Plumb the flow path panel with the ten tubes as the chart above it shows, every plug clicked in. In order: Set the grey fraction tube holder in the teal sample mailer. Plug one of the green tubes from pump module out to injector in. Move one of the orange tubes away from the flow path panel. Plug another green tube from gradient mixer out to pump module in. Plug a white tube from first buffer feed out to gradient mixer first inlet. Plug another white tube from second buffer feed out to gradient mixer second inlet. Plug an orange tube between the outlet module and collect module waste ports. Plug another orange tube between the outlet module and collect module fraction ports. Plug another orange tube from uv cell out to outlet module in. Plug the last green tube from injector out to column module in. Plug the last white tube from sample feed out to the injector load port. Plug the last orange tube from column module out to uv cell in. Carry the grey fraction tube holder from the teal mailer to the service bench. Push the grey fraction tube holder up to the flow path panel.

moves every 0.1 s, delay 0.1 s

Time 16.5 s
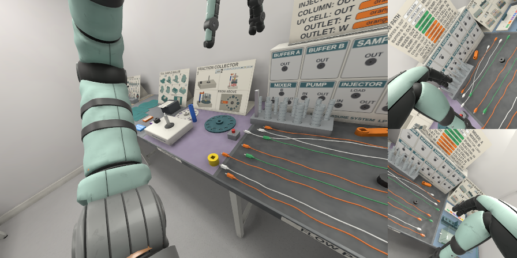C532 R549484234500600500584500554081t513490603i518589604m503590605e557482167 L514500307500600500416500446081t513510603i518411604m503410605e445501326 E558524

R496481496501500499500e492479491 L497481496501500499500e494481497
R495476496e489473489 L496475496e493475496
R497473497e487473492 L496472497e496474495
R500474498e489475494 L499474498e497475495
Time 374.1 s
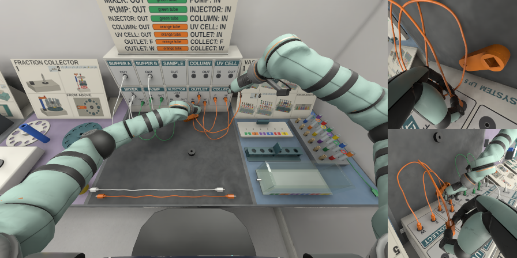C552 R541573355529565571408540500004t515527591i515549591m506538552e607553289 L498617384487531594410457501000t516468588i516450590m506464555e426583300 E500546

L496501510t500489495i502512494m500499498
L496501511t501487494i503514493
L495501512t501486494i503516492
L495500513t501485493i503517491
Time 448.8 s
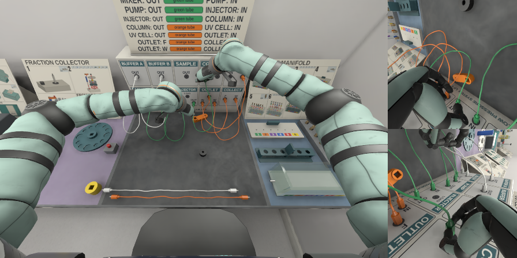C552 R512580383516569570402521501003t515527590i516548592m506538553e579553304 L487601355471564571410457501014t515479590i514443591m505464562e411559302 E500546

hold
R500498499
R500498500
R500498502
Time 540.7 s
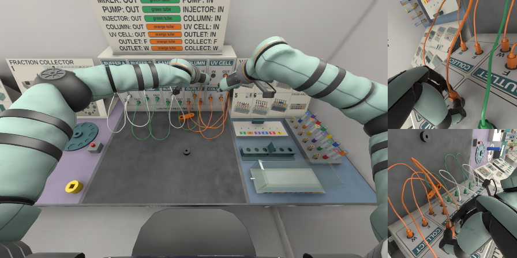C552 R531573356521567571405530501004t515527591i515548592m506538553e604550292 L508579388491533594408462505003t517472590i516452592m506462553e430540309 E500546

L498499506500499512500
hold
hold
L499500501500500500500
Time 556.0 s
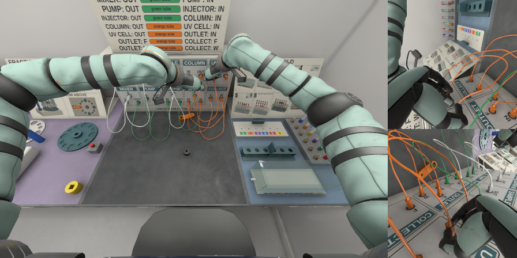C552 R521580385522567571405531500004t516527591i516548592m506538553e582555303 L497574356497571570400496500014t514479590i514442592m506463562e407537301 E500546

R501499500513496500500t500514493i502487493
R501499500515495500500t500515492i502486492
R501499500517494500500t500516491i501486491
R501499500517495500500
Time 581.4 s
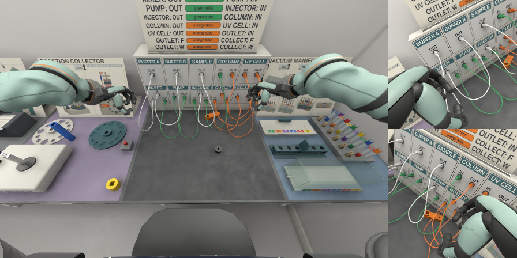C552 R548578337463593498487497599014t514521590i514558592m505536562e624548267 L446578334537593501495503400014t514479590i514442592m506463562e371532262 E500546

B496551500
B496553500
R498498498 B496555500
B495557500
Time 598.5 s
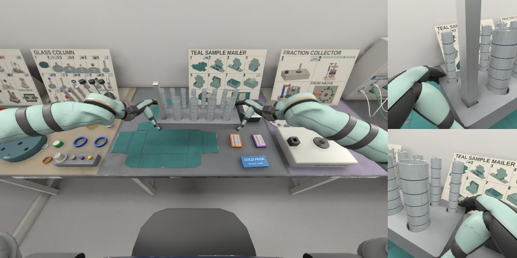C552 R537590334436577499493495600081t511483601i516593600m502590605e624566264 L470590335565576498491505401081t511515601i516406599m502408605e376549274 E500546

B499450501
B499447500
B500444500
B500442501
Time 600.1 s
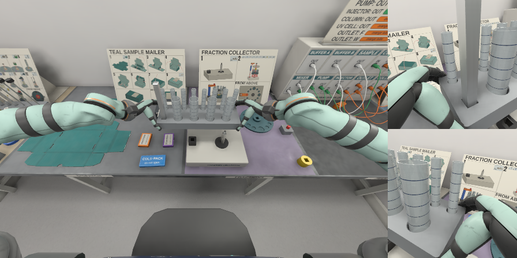C552 R537590334436577499493495600081t511483600i516593600m502590605e620566264 L469590335564576498491505401081t511515601i516406599m502408605e371549274 E500546

B500426501
B500425501
B499426501
Lt506469504i498525504 B499427501
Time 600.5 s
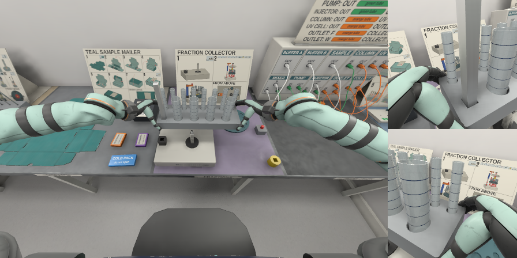C552 R537590334436577499493495600081t510483600i516593600m502590605e619566263 L469590335564577498491505401081t511515601i516406599m502408605e371549274 E500546

B500428500
B500429500
B499431501
R497496499 B499432501
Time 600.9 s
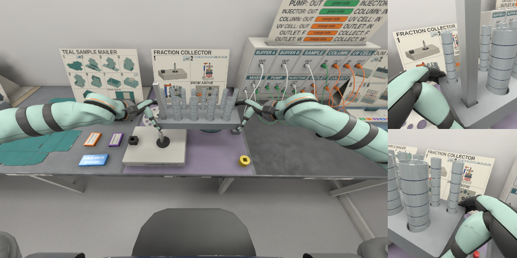C552 R536590334436577499493495600081t511483600i516593600m502590605e620566263 L469590335564577498491505401081t510515601i516406599m502408605e372549274 E500546

B499434501
B500436501
B500438501
B499440501
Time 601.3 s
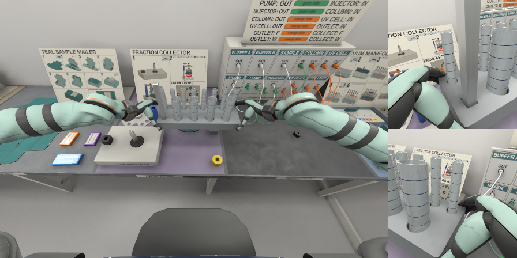C552 R536590334436577499493495600081t510483600i516593600m502590605e623566264 L469590335564577498491505401081t510515601i516406599m502408605e375549274 E500546

B499443500
Rt506531505i499474504 B500446500
B500449501
B500451501
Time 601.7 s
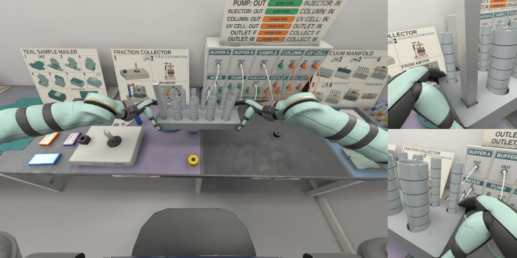C552 R536590334436577499493495600081t510483600i516593600m502590605e620566264 L469590335564577498491505401081t510515601i516406599m502408605e372549274 E500546

B500454500
B499458500
B499462501
B500465501
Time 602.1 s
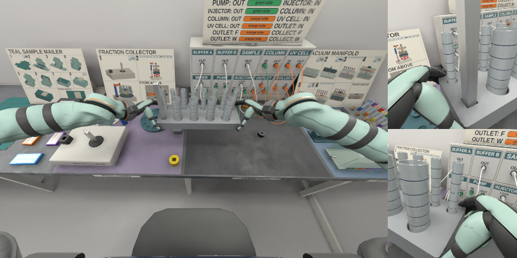C552 R536590334436577499493495600081t510483600i516593600m502590605e623566263 L469590335564577498491505401081t510515601i516406599m502408605e375549274 E500546

B500469500
B500472500
B500476500
B500480501
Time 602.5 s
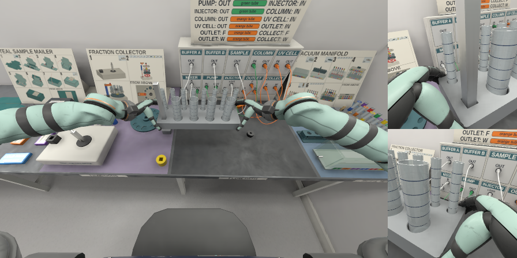C552 R536590334436577499493495600081t510483600i516593600m502590605e623566264 L469590335564577498491505401081t510515601i516406599m502408605e375549274 E500546

Li499526505m501526500 B500484500
B500488500
B500492500
hold
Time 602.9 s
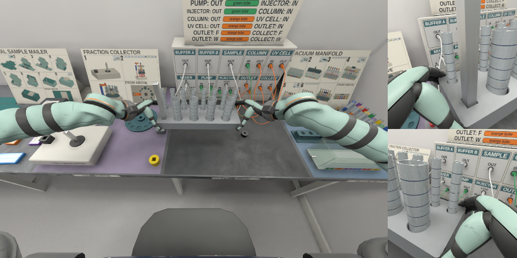C552 R536590334436577499493495600081t510483600i516593600m502590605e623566264 L469590335564577498491506401081t510515601i516406599m502408605e375549274 E500546

hold
Rt507531505i499473504
hold
hold
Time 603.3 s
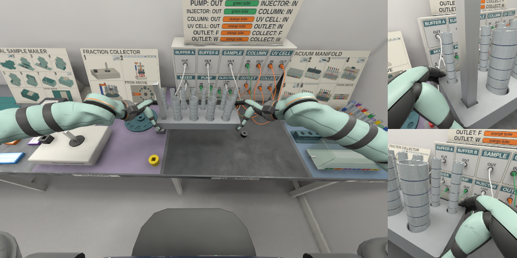C552 R537590334436577499493495600081t510483600i516593600m502590605e624566264 L470590335564576498491505401081t510515601i516406599m502408605e376549274 E500546

hold
R501501500 L505500500
R503507501 L507506502
R506514504 L510514505
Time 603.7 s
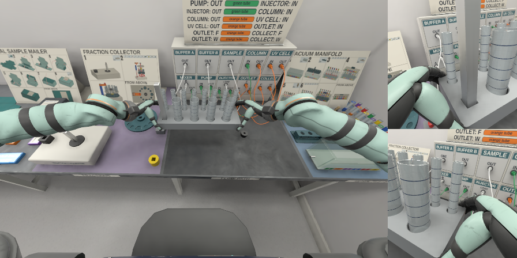C552 R537592335436577499493495600081t510483600i516593600m502590605e624567263 L471592335564576498491505401081t510515601i515406599m501408605e376551275 E500546

R510521506 L513521507
R512526507 L515525509
R512527507501503500500 L516527509501499500500
R513527507 L516527509
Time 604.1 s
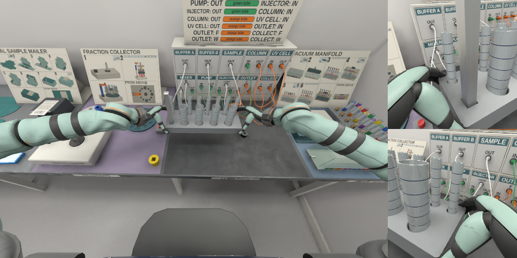C552 R544606339436577500494494600081t510483600i516593600m502590605e623572260 L477606340564576498490506401081t510515601i515406599m501408605e381561280 E500546

R512527507 L516526508
R511526507500502500500 L515526507
R510525507 L513525507500498501500
R507524506 L510524506
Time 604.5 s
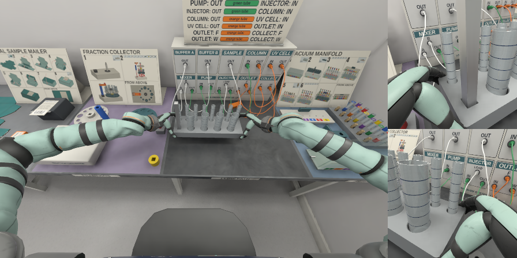C552 R549619342436576500494495600081t510483600i516593600m502590605e622577259 L482619344564577497489505401081t510515601i515406599m501408605e388572284 E500546

R504523504 L507522505
R501521503 L504520504
R499518503 L502518503
R498512501 L501512501e507510501
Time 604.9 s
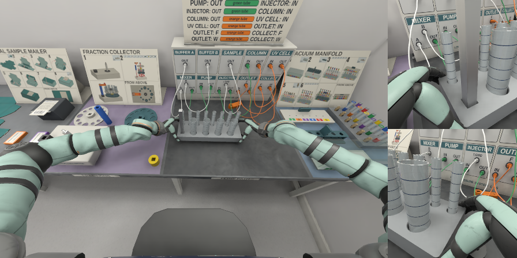C552 R550628344436576500494495600081t510483600i516593600m502590605e619582259 L483628346564577497489505401081t510515601i516406599m502408605e392579284 E500546

R498507500 L502507499e505507501
R498503499 L502503499
R498501499 L502501499
R498500499 L502499499
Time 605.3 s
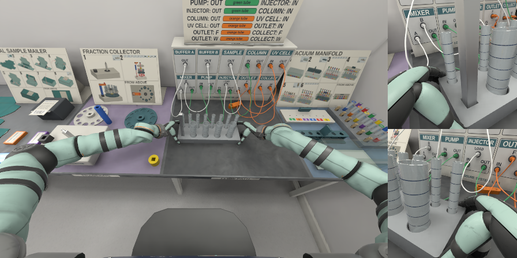C552 R550632344436577501494494600081t510483600i516593600m502590605e619584260 L483632346564577497489506401081t510515601i516406599m502408605e393580284 E500546

R498500500 L502499499i499527505
R498500500 L502499500
hold
L502499501
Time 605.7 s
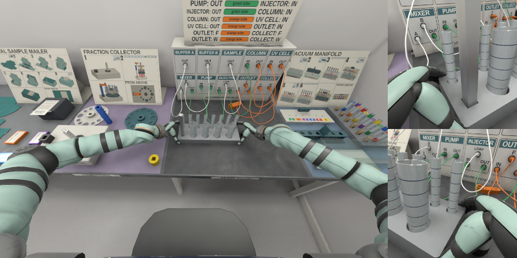C552 R550632345436577501494494600081t510483600i516592600m502590605e619584260 L483632346564577498489506401081t510515601i516406599m502408605e393581284 E500546

hold
R498500501499502500500t503529506i498479504m501480501 Lt503471505i498521505m501520501
Rt501508503i499493502m500493501 Lt501492502i499507502m500507501
Rt501500500i500501500m500501500 Lt501500500i500499500m500499500
Rt501499499i500501499m500501499 Lt501501499i500499499m500499499
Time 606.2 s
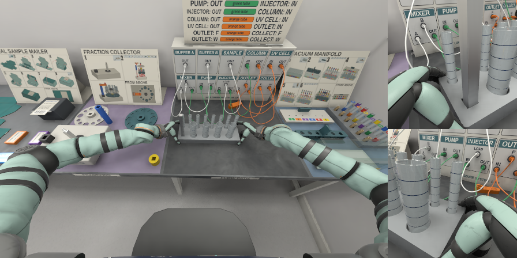C552 R550632345436577501495494600081t509481599i516594600m502591605e618585260 L483632346564577498490506401081t509516601i516404598m502406604e393581285 E500546

Rt501499499i500501499m500502499 Lt501502499i500499499m500499499
Rt501499499i499501499m500502499 Lt502502499i499499499m500498499
Rt502496497i500507496m500507495 Lt502505497i500494496m500493495
Rt505490493i500514492m500515489 Lt505511492i500489493m501488491
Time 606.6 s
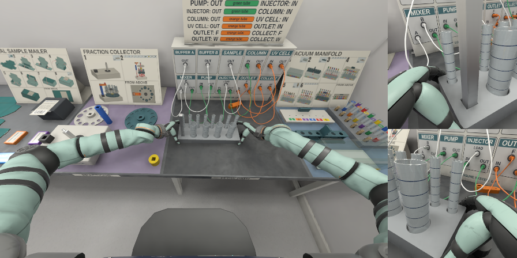C552 R550632345436577501495494600081t509479598i516597598m503595603e618585260 L484632346564577498491506401081t509519599i516401596m502403602e393581284 E500546

Rt503491492i501513492 Lt505511490i501490494
Rt500493493m501507495 Lt502508491
Rt501496494 Lt501505493
Rt502499497i501499501 Li501500501
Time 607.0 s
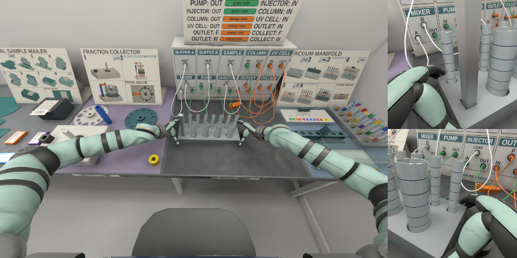C552 R550632345436577502496494600081t511469589i517610590m503607595e618585260 L484632346564577499491506401081t511530589i517391590m503393595e393582284 E500546

Ri501497502 Lt502500499i501502502
Rt502501500i500496503 Lt503500500i501503503
R500497499t502501501 L499498499t503500500i500503502
R503494499t502501501 L496494499t503499501m500501500
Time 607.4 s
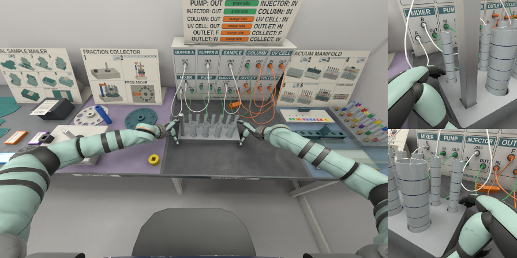C552 R550632345436577502496494600081t512470589i518606593m503606595e618585260 L483632346564577499491506401081t513530589i518394593m503393594e393582284 E500546

R507489499t502502501 L492489499
R514480498t501502502 L485480499t501498502
R520472495t499501503 L479472496t499498503
R518469482 L481469483
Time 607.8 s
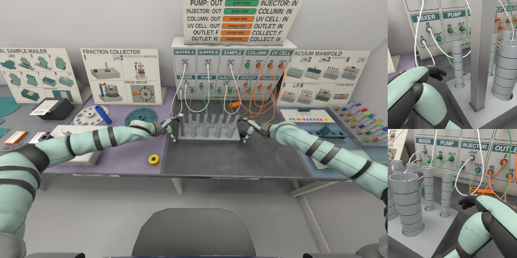C552 R556625344436577502496494600081t514472591i517606593m503606595e623578258 L478624346564577499491506401081t514528591i518395593m503394595e388574282 E500546

R513470469t499501502 L485471469
R506475463 L492476463t499500501
R500482464 L497482465
R498489474 L499489474
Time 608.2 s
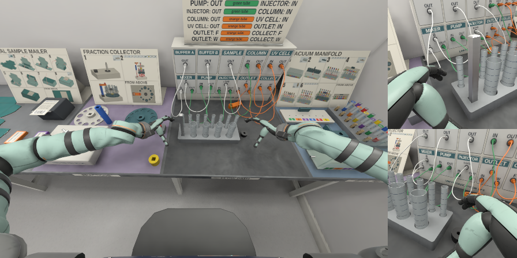C552 R560614330436577502496494600081t513473593i517606593m503606595e630565247 L473614332564577499491506401081t513527593i518395593m503394595e379569275 E500546

R499493485 L500493485
R499496493 L500496493
hold
L500499499
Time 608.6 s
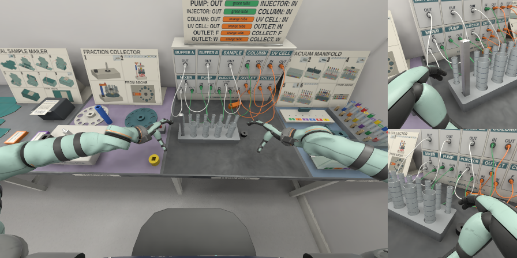C552 R559613326436577502496495600081t513473593i517606593m503606595e631562244 L473613328564577499491506401081t512527593i518395593m503394595e377569273 E500546

hold
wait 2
R499499499
hold
hold
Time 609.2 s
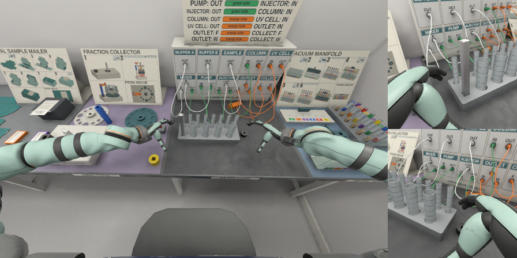C552 R559613326436577502496495600081t513473593i517606593m503606595e631563245 L473613328564577499491506401081t512527593i518395593m503394595e377569273 E500546

hold
R499499497501499499500t500505503i500496503m500494504 L500499497501501501500t500495504i500505504m500505504
R499499495503498497500t500510507i500490508m500488508 L500499495503503503500t500489507i500511508m500511508
R499499493504496493500t500511507i500489508m500488508 L500500493505504506500t500489507i500512508m500512508
R499500491506494491500i500488508m500488507 L500501491506505509500t500492505i500513508m500512507e500494503
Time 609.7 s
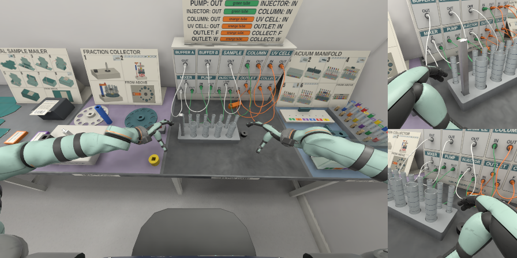C552 R559613324440580502492491599081t512481599i517598599m504597602e631562244 L473613327560580500487509401081t512519599i518403600m503403601e377569273 E500546

R498501488508493489500t500505502i500487506m500488504 L500501488507507511500t500495502i500513505m500512504
R498501487508493487500t500504502i500486504m500488502 L501501487508508512500t500495502i500512503m500512502
R498501486508492487500t500505502i500488502m500489500 L501502487509509512500t500491503i500509501m500511500
R498501486509491487500t500505502i500490500m500488500 L501501487509509512500t500487503i500510500m500512500
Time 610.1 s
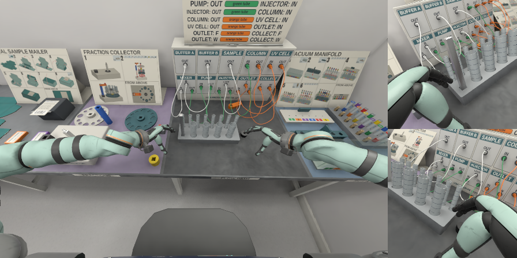C552 R559615320453588506481483597081t512487602i517583605m504584605e632562241 L473615322547588503476517404081t512513602i518417605m503416605e378567274 E500546

R497502487509492487500t500508502i500489500m500488500 L502501487509508513500i500512500m500512500
R497502489508492487500t500509502i500489500m500488500 L503502489509508513500i500513500m500512500
R496503491508492487500t500508501i500488500m500488500 L503503491509508513500t500492500i500513500m500512500
R495503492508492487500t500511501i500489500m500488500 L504503491509508513500t500489500i500512500m500512500
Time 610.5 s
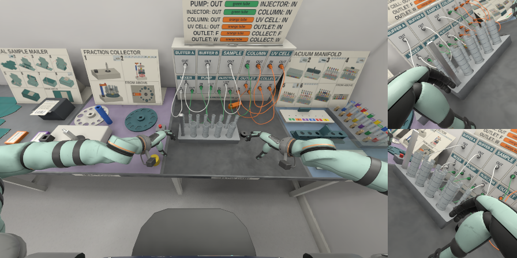C552 R558617315473595514462476589058t512497604i517568605m504567605e632564239 L474617318528595513458524413054t512500605i518434605m503433605e379568276 E500546

R493503493508492487500t500512500i500488500m500488500 L506503493509508513500t500489500i500512500m500512500
R492503494508491487500t500511500i500488500m500488500 L507504494508509512500t500489500i500511500m500512500
R492503496509491487500t500510500i500494500m500495500 L507504496508509512500t500489500i500505500m500505500
R491504497509492487500t500511500i500495500m500496500 L508504497509508513500t500489500i500504500m500504500
